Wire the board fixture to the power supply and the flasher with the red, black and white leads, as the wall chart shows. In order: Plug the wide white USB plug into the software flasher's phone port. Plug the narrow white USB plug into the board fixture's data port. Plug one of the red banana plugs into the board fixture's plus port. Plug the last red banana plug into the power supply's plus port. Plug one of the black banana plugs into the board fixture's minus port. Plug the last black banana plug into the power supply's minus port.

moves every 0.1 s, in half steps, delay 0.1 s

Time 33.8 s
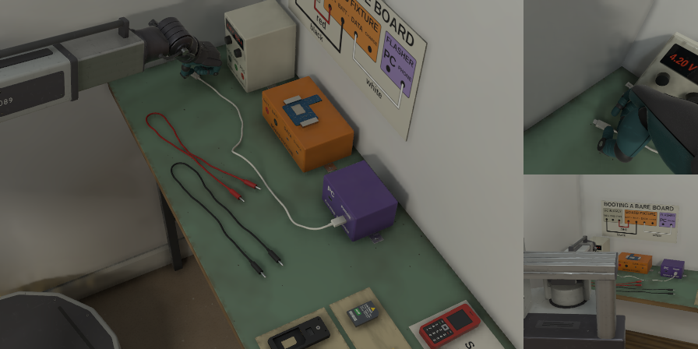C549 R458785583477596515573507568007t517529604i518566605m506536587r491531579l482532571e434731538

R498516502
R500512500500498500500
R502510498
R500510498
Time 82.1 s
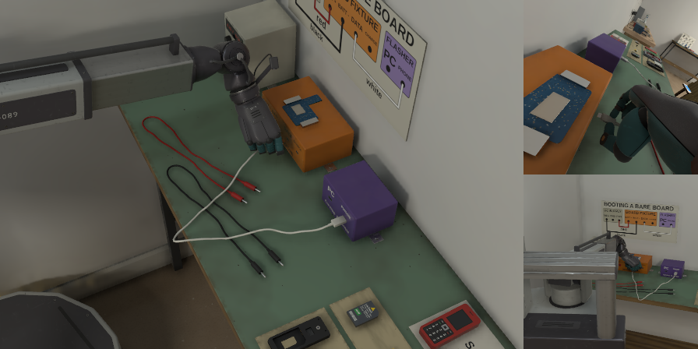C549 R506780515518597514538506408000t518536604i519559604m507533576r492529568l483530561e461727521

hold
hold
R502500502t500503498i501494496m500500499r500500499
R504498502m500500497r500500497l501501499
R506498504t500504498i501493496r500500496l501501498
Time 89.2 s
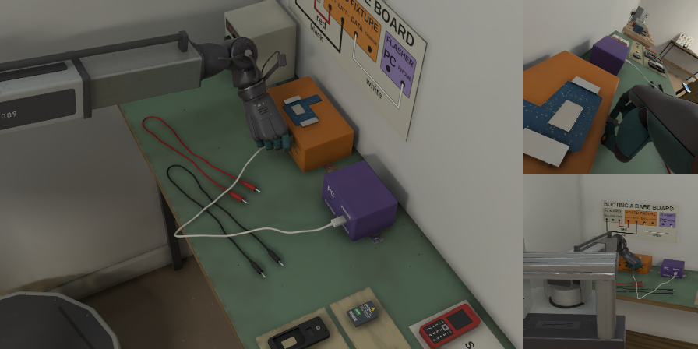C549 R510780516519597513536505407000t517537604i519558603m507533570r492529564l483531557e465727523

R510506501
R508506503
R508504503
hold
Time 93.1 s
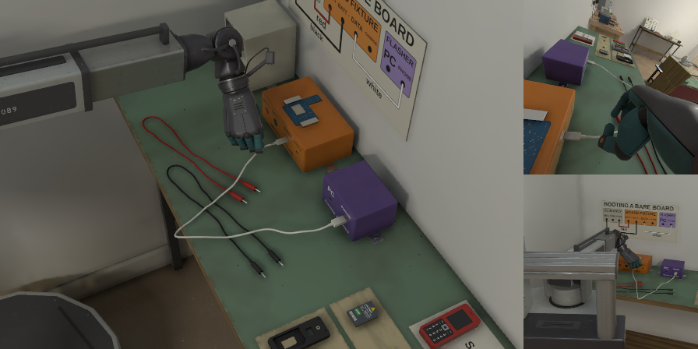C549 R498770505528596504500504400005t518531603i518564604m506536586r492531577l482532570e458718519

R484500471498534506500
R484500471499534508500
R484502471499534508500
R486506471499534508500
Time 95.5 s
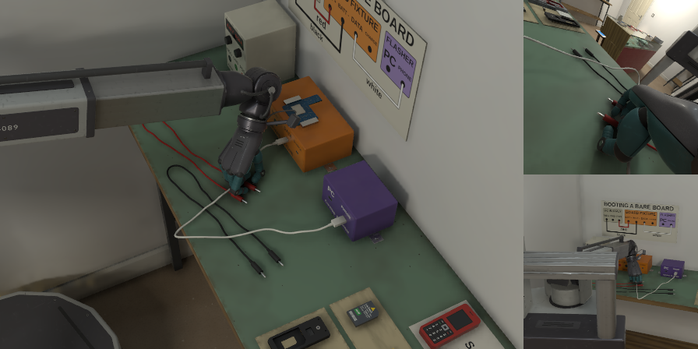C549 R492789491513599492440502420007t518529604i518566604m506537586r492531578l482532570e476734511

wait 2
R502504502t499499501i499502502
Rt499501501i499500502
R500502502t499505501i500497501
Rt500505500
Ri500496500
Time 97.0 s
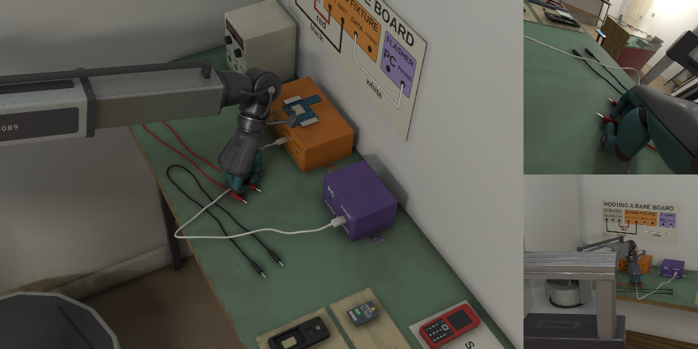C549 R492788491513599492440502420000t517536604i519558604m506536586r492531578l482532570e476734511

R502484500m500498496r500499496
R500478502m500498496r500499496l502500496
R500474502m500498496r500499496l501499496
R500476500t501507496m500499496r500499496l501499496
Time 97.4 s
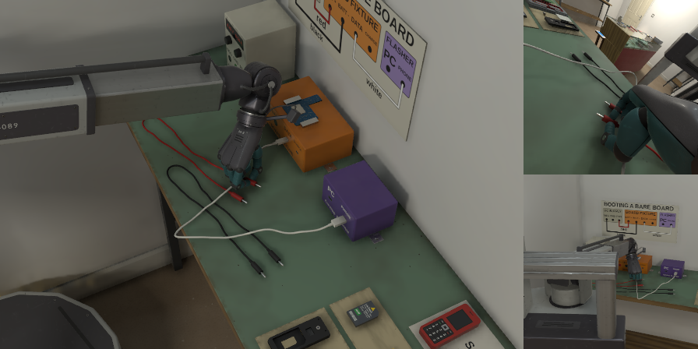C549 R492783491513599492440502420000t517537604i519556603m507533580r492530573l483531564e476730511

R502480500m500499496r500499496l501499496
R502488500m500499496r500499496l501500496
R500494500i501493496m500499496r500499496
Rm500499496r500499496l500500498
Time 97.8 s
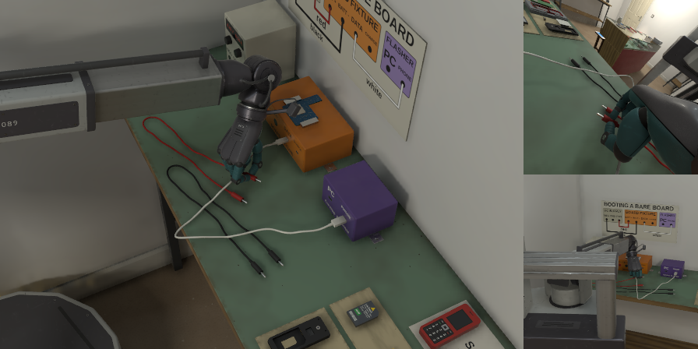C549 R492780491513599492440502420000t518537604i519557603m507532576r492528569l484530559e476727511

hold
R502500502m500500497r500500497l500501499
hold
hold
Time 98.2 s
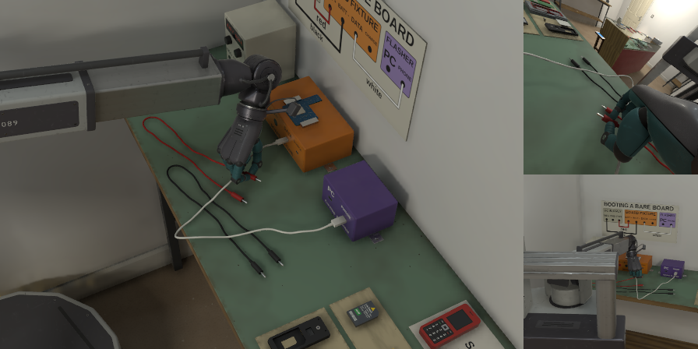C549 R492780491513599492440502420000t518537604i519556603m507532572r492528566l483531558e476727511

Rm500501498r500500497
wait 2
R499486512500490498500t501507496i502492495r499501498
R496472526502478498500t501511494i502489493
R493468539502470498500t501511493
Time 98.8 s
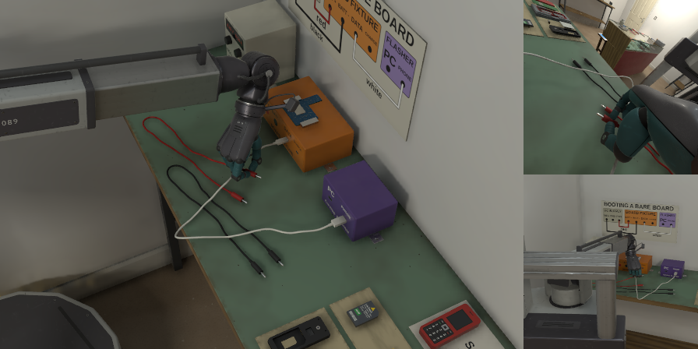C549 R492778493515599493445502417000t518537604i520556603m507533570r492528564l483531557e475726512

R491472547502466496500t501512492i501488492
R490478551504466496500t502511494i500490494l501500500
R490484553504466496500t502507496i500494497
R490492555504464498500t502506496i500495497
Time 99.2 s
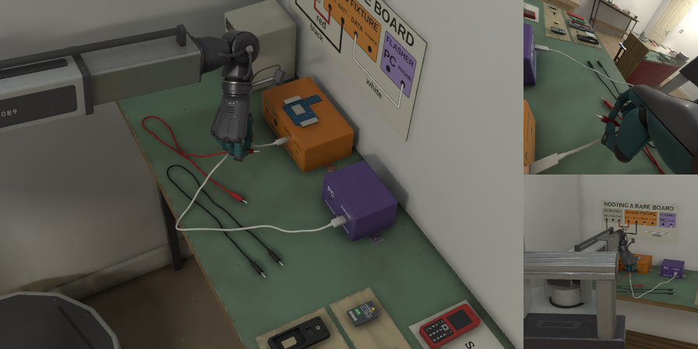C549 R490772505519598500471506405000t517537605i521555603m507533570r492529564l483531556e463719522

R490498555504464498500
R490500557506466498500
R490504559506466498500i500494496
R492508559506466498500t501507496
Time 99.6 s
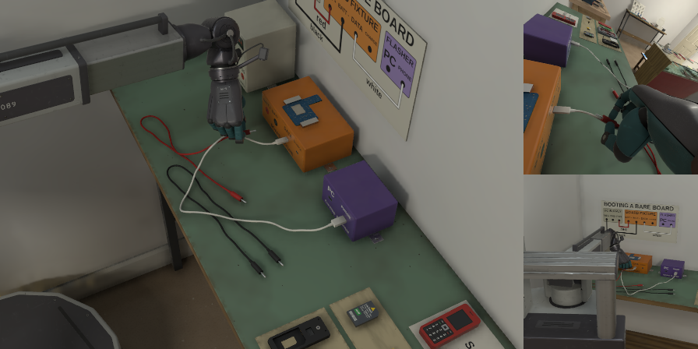C549 R488772517519598507494509401000t517537605i520556603m507533570r492529564l483531556e456718527

R496512558506464498500
R504516558506464500500t502508495i501493496
R510522553504466500500t502509494i501492495
R513524541504474500500t502511493i501491494
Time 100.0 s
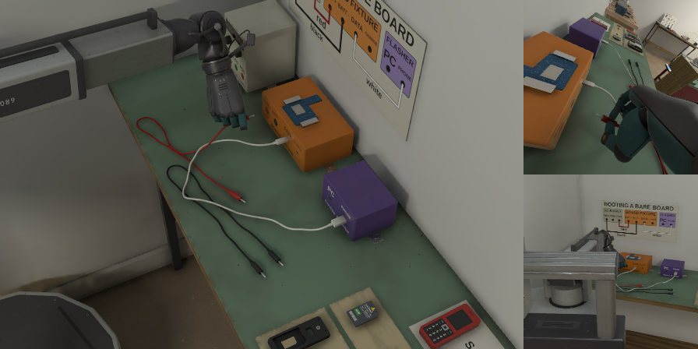C549 R488775530517597516521512403000t518537605i520556603m507533570r492529564l483531556e450720534

R516522529504482500500t502512492i501490493
R515518517502488500500t502513492i502489493
R513514509502494500500t502511493i500491494
R508508505t502510494i500492495
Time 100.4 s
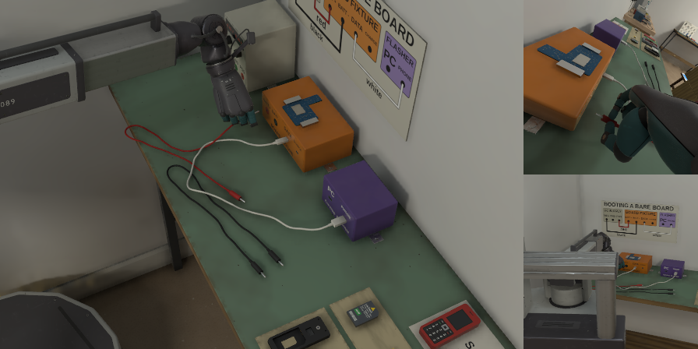C549 R491780536514597519534513407000t518537604i520555603m507533570r492529564l483531556e450724537

R504504502t501506496i500495497
hold
Ri501495498
R502500500500498500500
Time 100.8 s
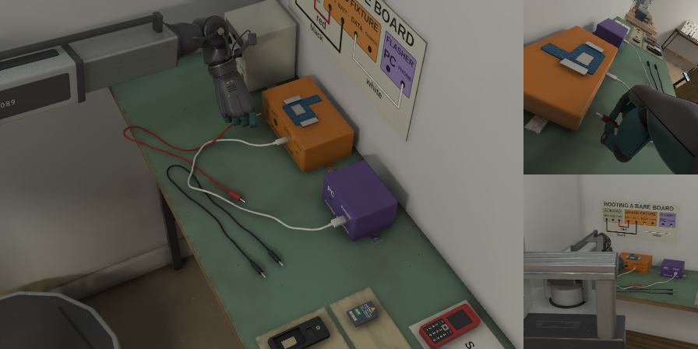C549 R491780537515597520534514407000t518537604i519556603m507533570r492529564l483531556e451725537

hold
hold
hold
hold
R508496505498500506500
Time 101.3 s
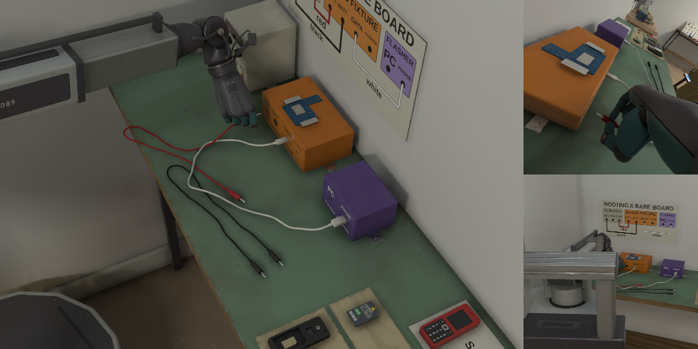C549 R492780537515597520535514407000t518537604i519556604m507533570r492529564l483531556e451725537

R515492509497498510500
R517494509497498508500
R515498507
R510500505
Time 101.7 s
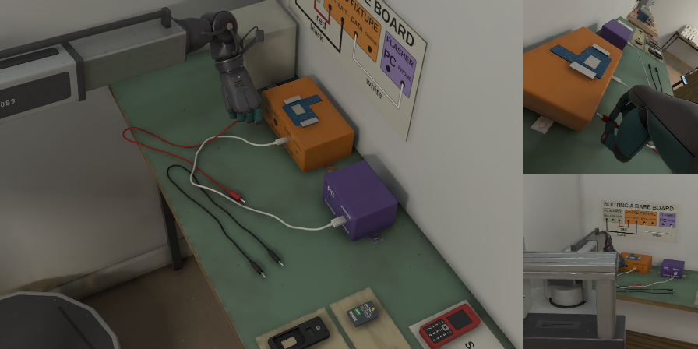C549 R495779538509598518535514407000t518537604i519556604m507533570r492529564l483531556e456723540

R508500503
R508500501500496500500
R506498502
R504498500500498500500
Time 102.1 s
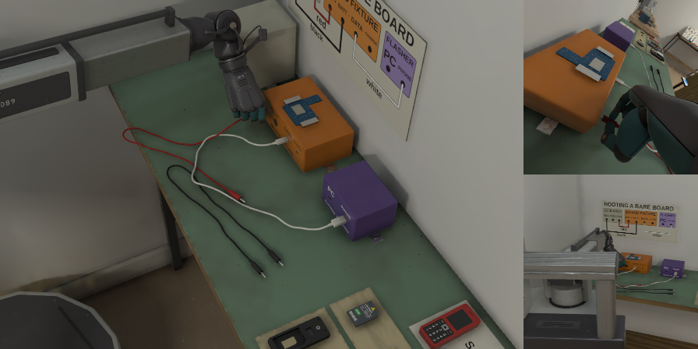C549 R496779539509598518536514408000t518537604i519556604m507533570r492529564l483531556e457723540

R502500500
hold
hold
R506498502500496500500t502509494i502492494m500500501l500500501
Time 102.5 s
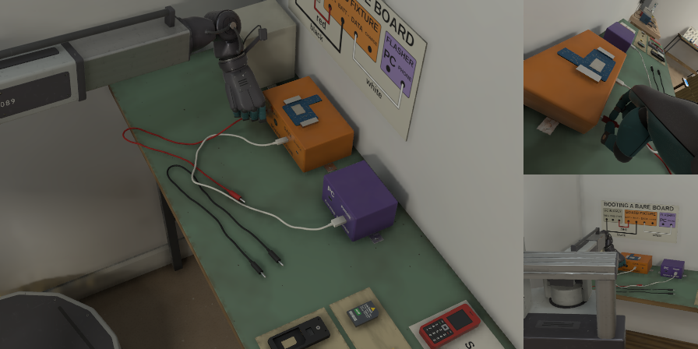C549 R496779539509598518537514408000t518537604i519556604m507533570r492529564l483531556e457723540

R508498501500492500500t502511493i502490493
R510498501500492500500t502513492i502489492m500499500
R510500503t502515490i501487491m500500499r500500499l501500501
R512500505t503517488i502485489
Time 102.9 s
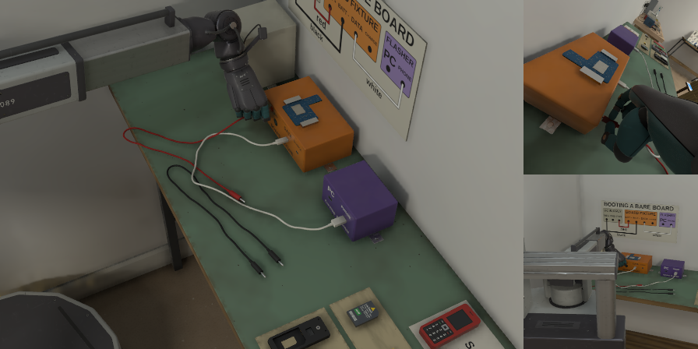C549 R497779539508598518541514410000t517538604i520556603m507532570r492529564l482531557e458723539

R512500505t504519486i503483487
R512500505t505521483i504482485
R515500507t506523481i505480483
R517500507
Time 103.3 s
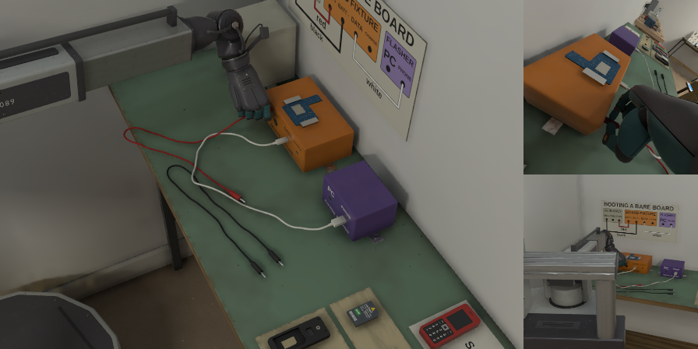C549 R498779540508598518541514410000t515538605i519556603m507533570r492529564l483531557e459723540

R517500507l501500500
R515500507t506523481i505480482
hold
hold
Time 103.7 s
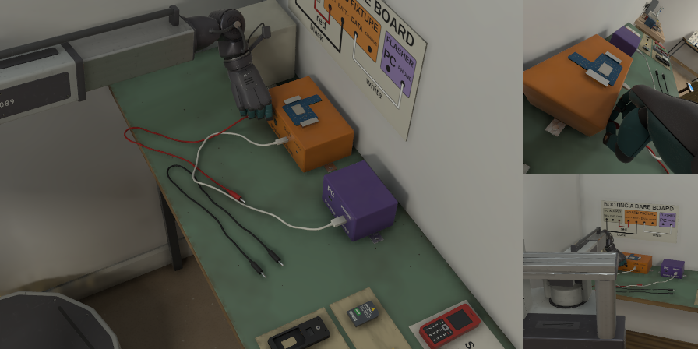C549 R499779540508598518541514410000t515538605i519556604m507533570r492529564l483531556e460723540

hold
R510500503
hold
R510500505
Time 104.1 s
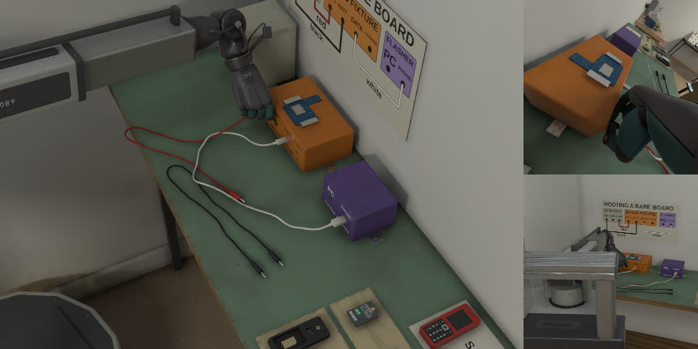C549 R499779540508598518541514410000t515538605i519556604m507533570r492529564l483531556e460723541

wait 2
R502500500
R496500496
R496500496
hold
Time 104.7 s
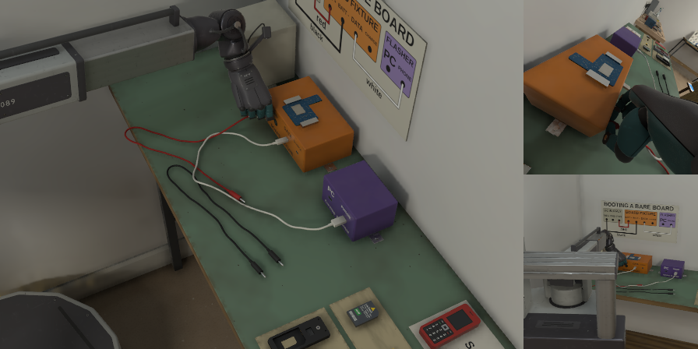C549 R499779540508598519541514410000t516538605i520555603m507533570r492529564l483531556e459723540

hold
Rt503517488i503485489
R502498500t501506497i501495497
Rt500499500i500501500r500500501l500500501
Rr500500499l500500499
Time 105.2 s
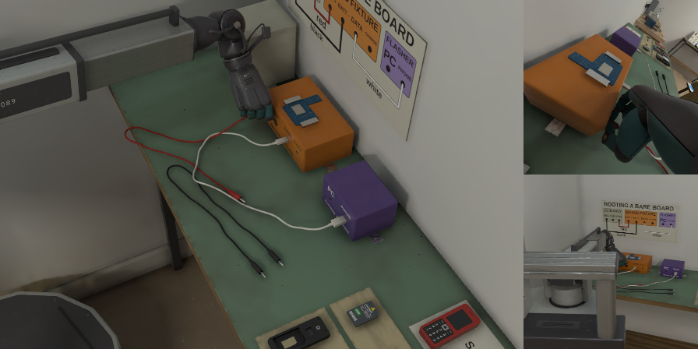C549 R499779540508598518541514410000t516538605i520555603m507533570r492529564l483531556e460723540

R498492496t500499500i499501500r500500499l501500500
R493484492t500498500i499502501r500500499l501500500
R483472489t500496500i499504501m500500501r500500501l500500501
R475466486t500494499i499508501m500502505r500499505l500500506
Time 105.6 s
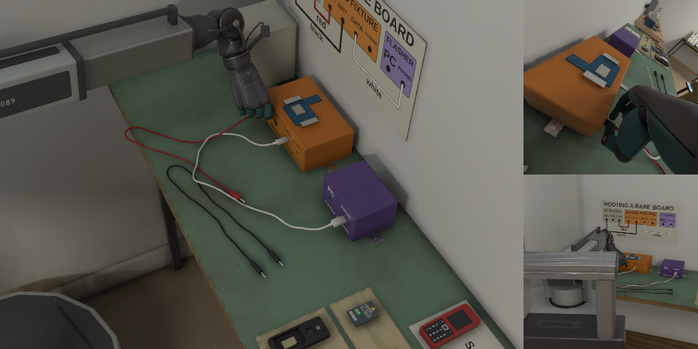C549 R498776539508598518541514410000t516536605i519557604m507533570r492529564l483531556e457720539

R475474486t501492500i499510501m500501510r499501509l500500510
R481484489t501493499i499508501m500502512r499501507l500500506
R490490495t501497500m500501507r499501505l500501507
R494494496t500499499m499502504r500501503l500501506
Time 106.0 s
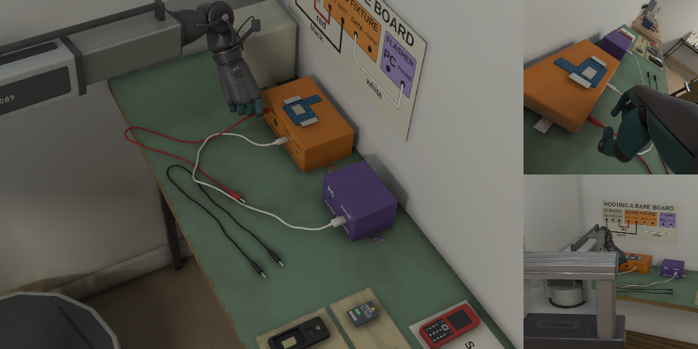C549 R493771536508598519541514410009t517527604i518567605m507534581r492529572l482531564e453716536

Rm499501503r500501503l500501506
Rm500501503r500501502
Rm500501503r500501502
Rm500501503
R502500498500502500500t500502501i500498500l500501501
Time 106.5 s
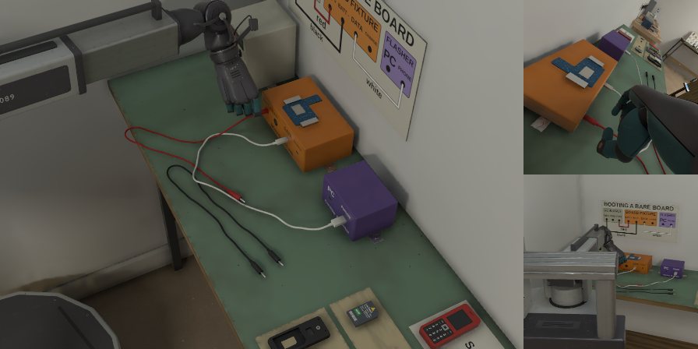C549 R492770536508598518541514410010t517527604i518568605m506536585r492531577l482532569e453716536

R499496488502510496500t500502500i500498499m500500501
R498494476501520492500t501506498i501493497m500499498r500500497l501500498
R495494464499528492500t500500499i500499499m500500501r499500500l500500501
R495494456497534492500t500500501i500501501m500500501
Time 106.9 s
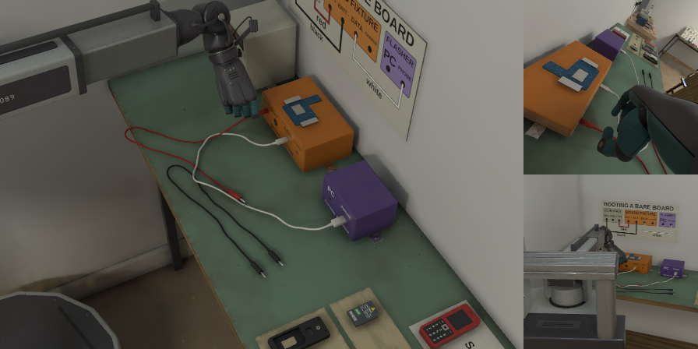C549 R492770533513597518534513407007t517529604i518566604m506536586r492531578l482532570e452716535

R492494448498536494500t500498501r500500501
R490496445498536496500
R490498443496536498500
R490500441494538498500
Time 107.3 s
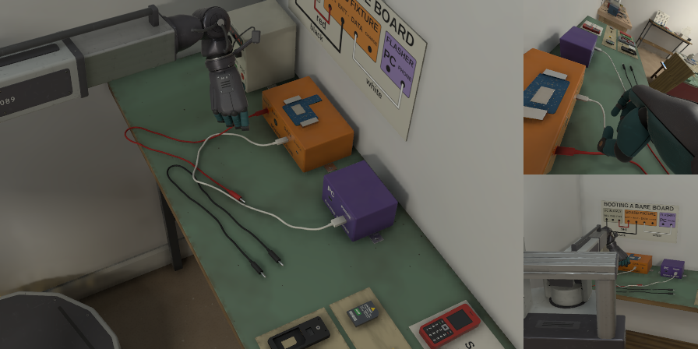C549 R489768520522597512506511401007t517529604i518566605m506536587r491531578l481532571e452715528

R489500437494538500500
R487502435496536504500
R487504435496536504500
R487504437496536504500
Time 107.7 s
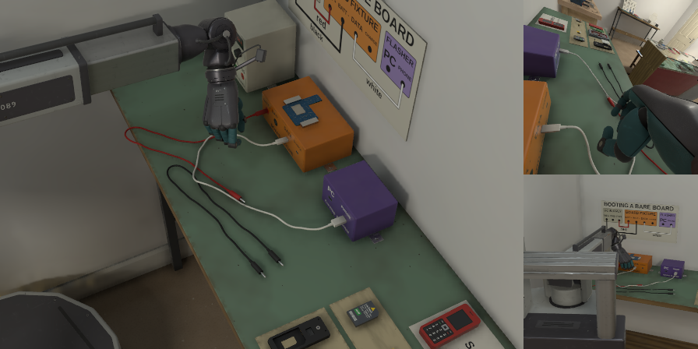C549 R487768508523597503481508402007t518529604i518566605m506536587r491531578l481532571e455716522

R490508441496536506500
R492512442496536506500
R494518448498536506500
R495522456499536508500
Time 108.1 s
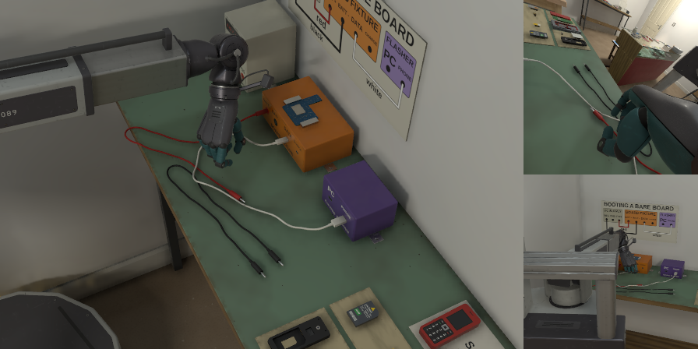C549 R484770494520598495454505411007t518529604i518566605m506536587r491531578l481532571e461718512

R498520470498528506500
R501518484500518504500
R501514492500512504500
R502510496500508504500
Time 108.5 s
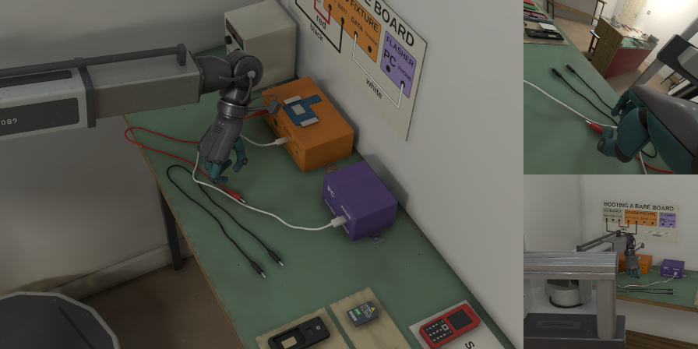C549 R483775486514599491435503424007t518529604i518566605m506536587r491531578l481532571e468722505

R502508500500504502500
hold
hold
R500500500
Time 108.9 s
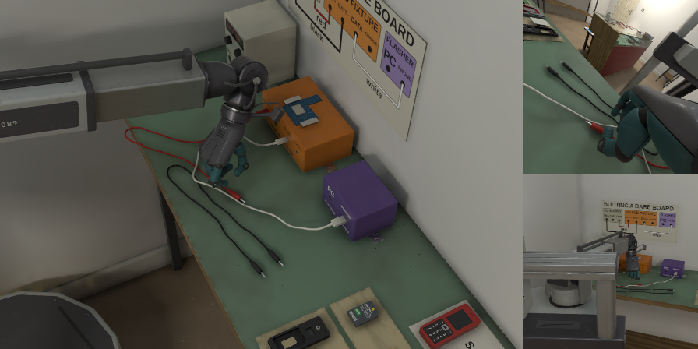C549 R483776486513599491433502426007t518529604i518566605m506536587r491531578l481532571e469723505

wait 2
R503516512500504500500t500498500i500502500
R503532520500506500500t499496500i499504500
R506538522500504500500
R503536520t500498500
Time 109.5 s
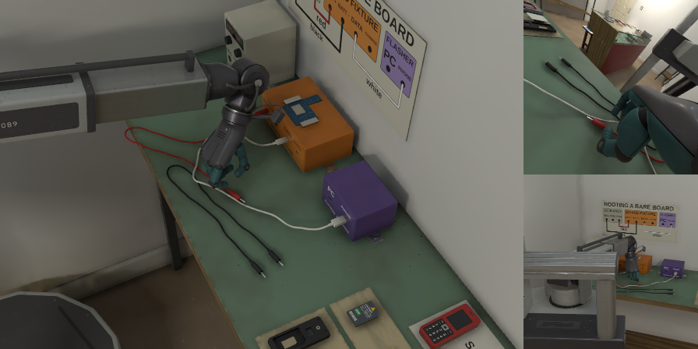C549 R483780488513599491431502427010t517527604i518568605m506536587r491531578l481532571e470726507

R503528512
R502518504
R500510500500500500500
R500506496
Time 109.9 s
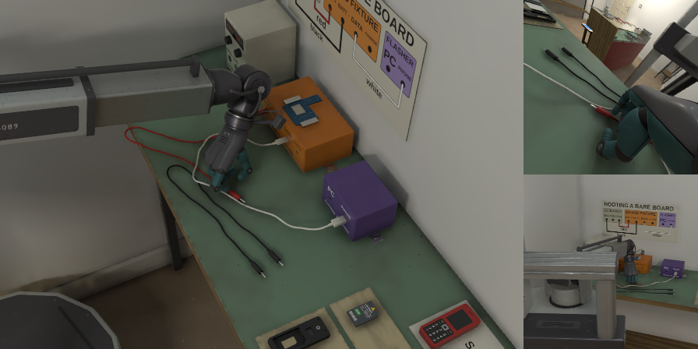C549 R484786491513599491431502428013t517525604i517570605m506536587r491531578l481532571e471732509

R499504488
R497504480
R498504476
R502504476
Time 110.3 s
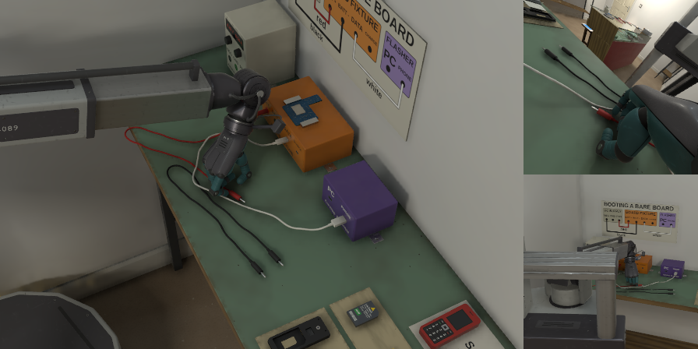C549 R483787488513599490431502428013t517525604i517570605m506536587r491531578l481532571e470733507

R505504484
R507504491t500502500i500498500
R508504497t500501500i500499500
Rt500506498i501493497m500500498r500500498l501500499
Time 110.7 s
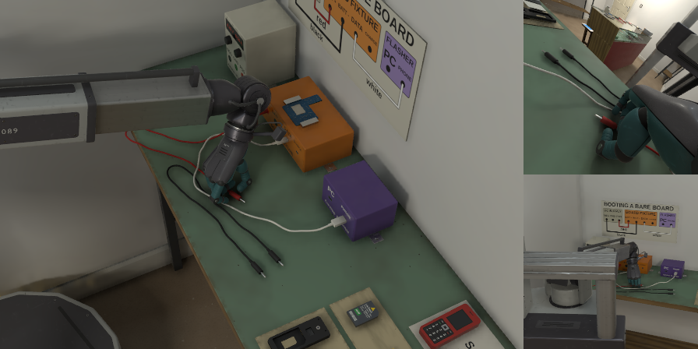C549 R484788484513599490431502428013t517525604i517570605m506536587r491531578l481532571e471733504

R504504502t500501500i500499500m500501500r500500499l501500500
R504506502t500501500i500498500
Rt501509497i502491496m500499498r500499497l501500498
Rt502517493i503484492m500498496r500499496l501499496
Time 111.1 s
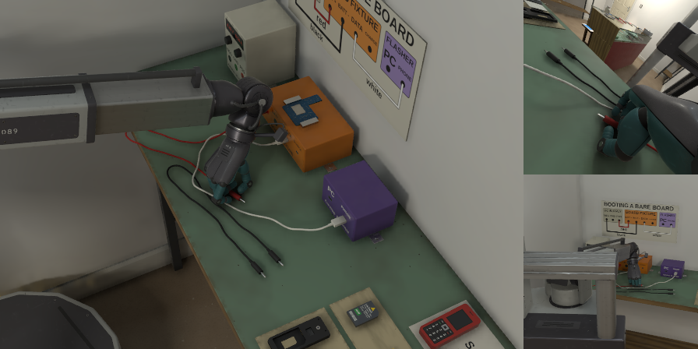C549 R484789484512599490431502428008t517528603i518566604m506536586r492531578l482532570e472734504

Rt502516493i503485492m500498496r500499496l502499496
R500500500t499493503i498508504m500501502r500501502l500501502
Rt499491503i498512506l500501502
Rt499489503i497513506l499501504
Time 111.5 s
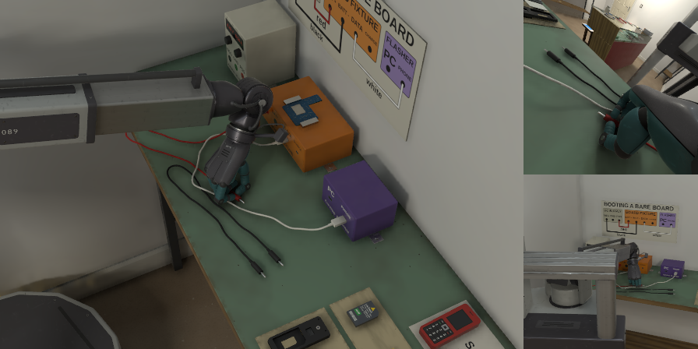C549 R484789484513599490431502428000t518535602i519560602m507535584r492531576l482531568e472734504

Rt500494502i499507503
Rt500497501i499505503
Rt500502500i500500501
R500506500t500505500i500496500
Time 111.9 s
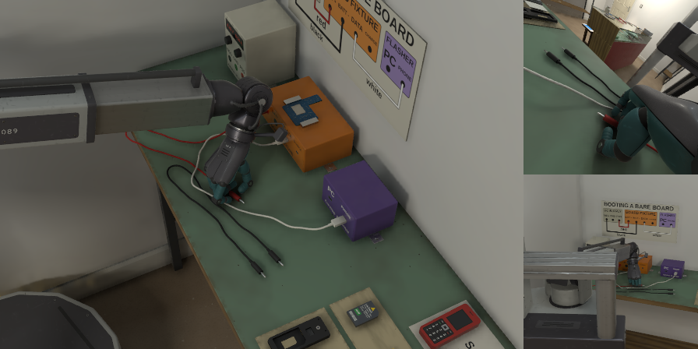C549 R484789484513599490431502428009t518527604i518566604m507536586r492532578l482532570e472734504

hold
Rt500504500i500496500
Rt500503500i501496500
Ri501496500
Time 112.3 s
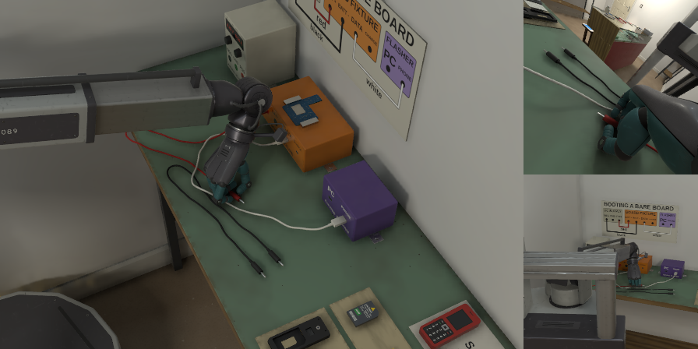C549 R484789484513599490431502428003t518531604i518562604m507536586r492532578l482532570e471734504

R502504500t500503501i501496500
R502498500t499503500i500496499
R502492500t500504501i500496499
R500488500i500495499
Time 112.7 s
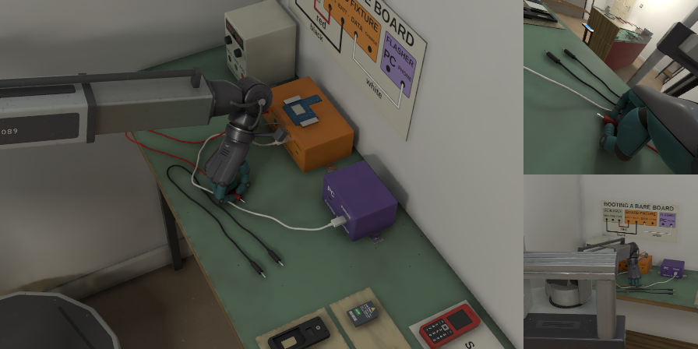C549 R484788484513599491431502428000t517535604i519557604m507536586r492532578l482532570e471734504

R500482500t500502499i500498499
R500476502t501505497i501495497m500499497r500499496l501500498
R500474502t501507495i502494495m500498496l502499496
R502476500m500498496r500499496
